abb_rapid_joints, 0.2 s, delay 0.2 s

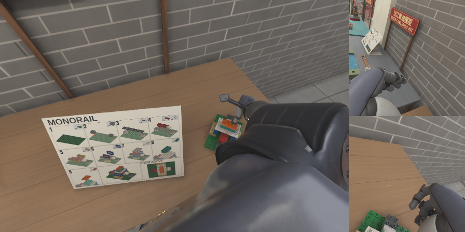R joints -46 15 38 140 7 -73 59, 241 -484 125, 17 -2 -98, 40 -91 9, 35, tips 15 12 112, 15 81 113, 6 44 74, -10 40 66, -22 39 60. L joints 13 78 40 139 67 -94 110, 420 370 560, 73 -39 -56, -52 -85 -8, 96, tips 15 12 123, 21 -106 124, 4 -106 125, -13 -107 122, -28 -104 102. Torso joints 781. Base. Head -40 56. Camera 104 -44 680, 43 -36 -83, -64 -77 0
T_ROB_R: MoveAbsJ [-45.5,14.8,38.3,140.2,6.6,-72.8,59.0], vmax, fine, tool0;
T_ROB_R: g_MoveTo 35.0;
T_ROB_R: Set_thumb [15.4,12.5,111.7];
T_ROB_R: Set_index [15.4,81.4,112.8];
T_ROB_R: Set_middle [6.5,43.6,74.2];
T_ROB_R: Set_ring [-10.0,40.5,66.0];
T_ROB_R: Set_little [-21.5,38.7,60.0];
T_ROB_L: MoveAbsJ [13.4,78.3,40.1,139.4,66.6,-94.4,110.4], vmax, fine, tool0;
T_ROB_L: g_MoveTo 96.0;
T_ROB_L: Set_thumb [15.0,12.0,123.1];
T_ROB_L: Set_index [21.1,-105.6,124.2];
T_ROB_L: Set_middle [4.0,-106.2,125.3];
T_ROB_L: Set_ring [-12.6,-106.9,121.5];
T_ROB_L: Set_little [-28.2,-104.4,102.2];
Set_torso [781.1];
Set_base [0.0,0.0,0.0];
Set_head [-40.0,56.1];

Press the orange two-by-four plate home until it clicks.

T_ROB_R: MoveAbsJ [-48.5,19.5,52.4,138.5,19.4,-75.9,54.5], vmax, fine, tool0;
T_ROB_R: g_MoveTo 35.7;
T_ROB_R: Set_thumb [15.2,11.8,112.0];
T_ROB_R: Set_index [15.5,81.8,112.9];
T_ROB_R: Set_middle [6.5,43.6,74.3];
T_ROB_R: Set_ring [-10.0,40.6,66.1];
T_ROB_R: Set_little [-21.3,38.7,60.0];
T_ROB_L: MoveAbsJ [13.4,77.4,40.8,139.4,66.6,-95.0,109.5], vmax, fine, tool0;
